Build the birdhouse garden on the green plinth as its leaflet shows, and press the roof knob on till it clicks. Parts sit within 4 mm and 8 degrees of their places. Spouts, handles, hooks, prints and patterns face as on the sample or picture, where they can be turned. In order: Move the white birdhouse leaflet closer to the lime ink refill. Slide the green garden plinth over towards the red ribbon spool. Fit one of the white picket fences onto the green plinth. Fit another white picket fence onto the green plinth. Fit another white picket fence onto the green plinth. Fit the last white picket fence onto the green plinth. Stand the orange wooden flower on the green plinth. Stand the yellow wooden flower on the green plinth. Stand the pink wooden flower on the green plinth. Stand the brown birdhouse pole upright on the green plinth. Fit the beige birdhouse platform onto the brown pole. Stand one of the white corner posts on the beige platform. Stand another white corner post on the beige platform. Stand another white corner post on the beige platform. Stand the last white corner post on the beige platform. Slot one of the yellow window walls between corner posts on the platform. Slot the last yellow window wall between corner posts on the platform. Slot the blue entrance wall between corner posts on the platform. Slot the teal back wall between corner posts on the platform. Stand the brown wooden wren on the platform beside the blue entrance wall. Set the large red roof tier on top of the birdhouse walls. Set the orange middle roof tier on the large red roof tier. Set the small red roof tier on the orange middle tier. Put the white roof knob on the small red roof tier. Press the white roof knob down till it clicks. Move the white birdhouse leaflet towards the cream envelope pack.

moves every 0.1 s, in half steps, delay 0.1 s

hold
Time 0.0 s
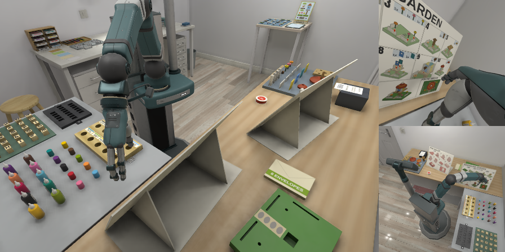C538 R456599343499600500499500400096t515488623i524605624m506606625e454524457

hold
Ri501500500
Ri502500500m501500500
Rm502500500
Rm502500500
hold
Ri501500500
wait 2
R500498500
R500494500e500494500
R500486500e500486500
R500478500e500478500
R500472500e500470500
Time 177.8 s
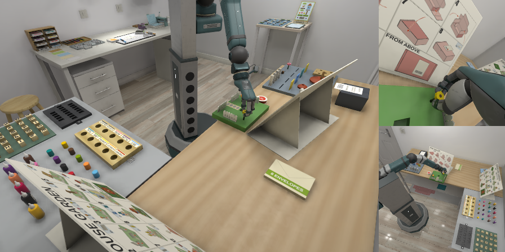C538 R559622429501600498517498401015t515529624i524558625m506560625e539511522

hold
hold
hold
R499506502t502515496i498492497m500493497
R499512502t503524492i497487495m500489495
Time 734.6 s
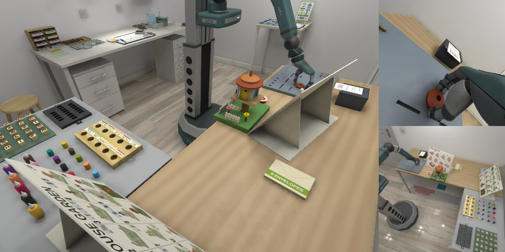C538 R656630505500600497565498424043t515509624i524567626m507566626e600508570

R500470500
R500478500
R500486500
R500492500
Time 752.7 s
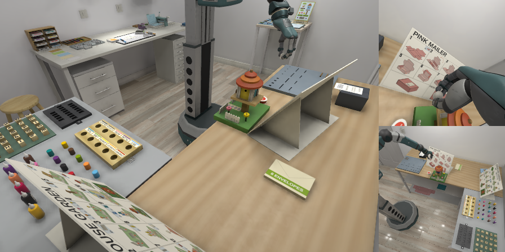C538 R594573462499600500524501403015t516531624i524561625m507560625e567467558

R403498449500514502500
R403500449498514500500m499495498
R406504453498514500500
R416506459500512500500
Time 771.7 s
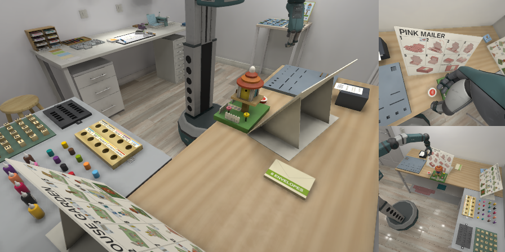C538 R599559470514583554485556418031t515524625i524570626m506570625e568487551

B500500447
B500500443
R498500501 B500500439
B500500435
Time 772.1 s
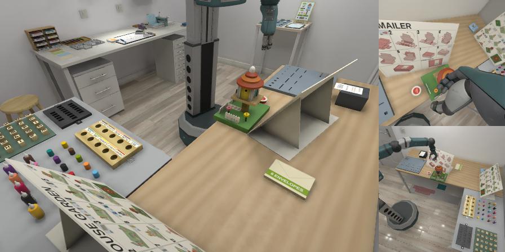C538 R571559463522583551472556422031t515524625i524570626m506570625e552487547

R497500499 B500500431
B500500427
B500500424
B500500422
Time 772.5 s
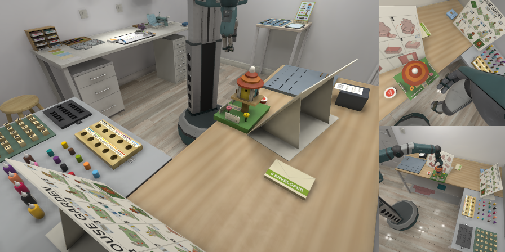C538 R532559460532583546456556430031t515524625i524570626m506570625e531487546

B500500420
B500500418
B500500415
B500500414
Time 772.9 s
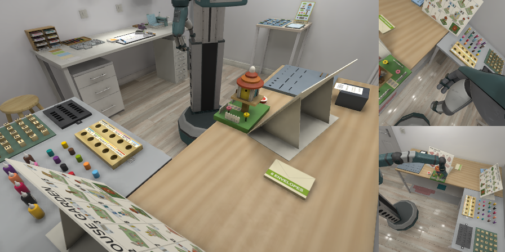C538 R489559466542583537441556442031t515524625i524570626m506570625e508487550

B500500413
B500500412
B500500411
B500500411
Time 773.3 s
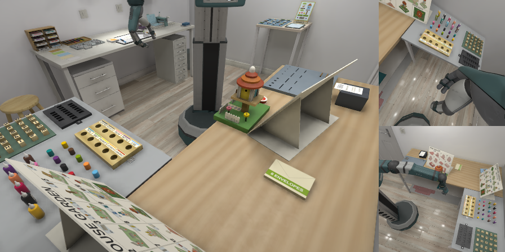C538 R445559484550583525428556459031t515524625i524570626m506570625e485487561

B500500411
B500500411
B500500412
B500500414
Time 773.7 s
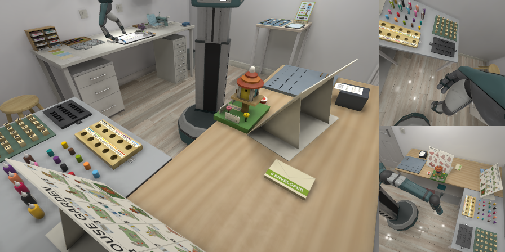C538 R407559514555583511420556479031t515524625i524570626m506570625e465487577

B500500416
B500500417
B500500419
B500500422
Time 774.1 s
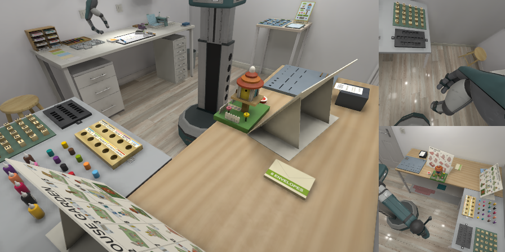C538 R379559550556583497417556500031t515524625i524570626m506570625e451487597

B500500425
B500500428
B500500431
B500500434
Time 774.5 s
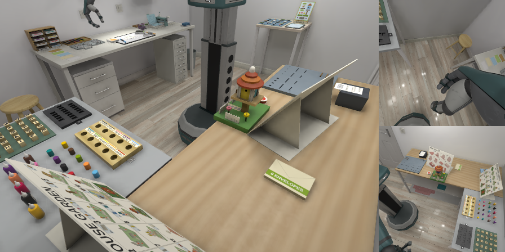C538 R362559587554583485419556518031t515524625i524570626m506570625e443487616

B500500438
B500500443
B500500447
R501500497 B500500451
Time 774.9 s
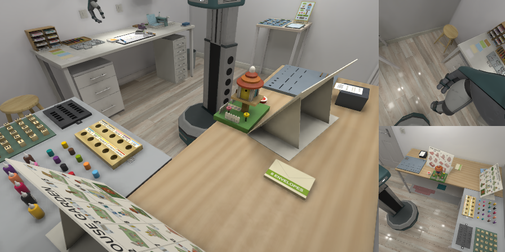C538 R355559619550583475423556532031t515524625i524570626m506570625e440487633

B500500456
B500500461
B500500466
B500500471
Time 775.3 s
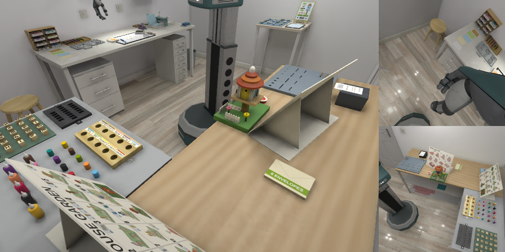C538 R354560642547583469428556541031t515524625i524570626m506570625e440487645

B500500476
R500498497 B500500481
B500500487
R500500497 B500500492
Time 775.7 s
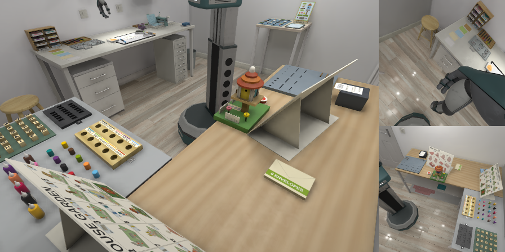C538 R354559654545583466431556546031t515524625i524570626m506570625e440487650

B501500498
B505500505
B512500513
B520500522
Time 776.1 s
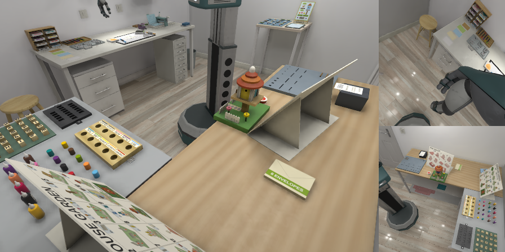C538 R353559654544583466431556546031t515524625i524570626m506570625e438487649

R496502496 B527501530
B534501538
B541502543
B547502549
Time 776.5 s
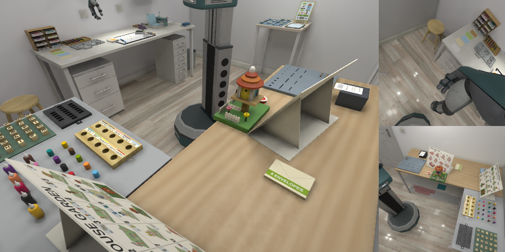C538 R341559632547583470427556540031t515524625i524570626m506570625e425487633

R498502497 B553503556
B558503561
B563504566
R501500497 B566504569
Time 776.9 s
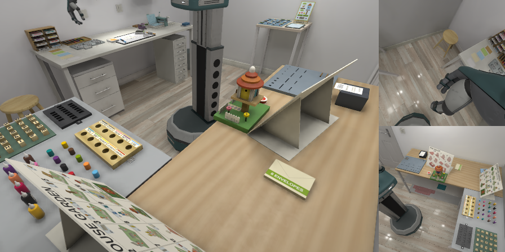C538 R325559589552583479421556527031t515524625i524570626m506570625e407487603

B569505573
B571505575
B573505577
B574505577
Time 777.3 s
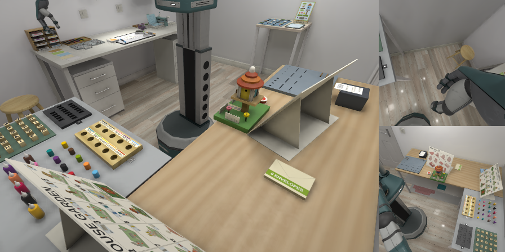C538 R315559531555583491418556509031t515524625i524570626m506570625e392487562

B574506578
B573505577
B571505573
B568505571
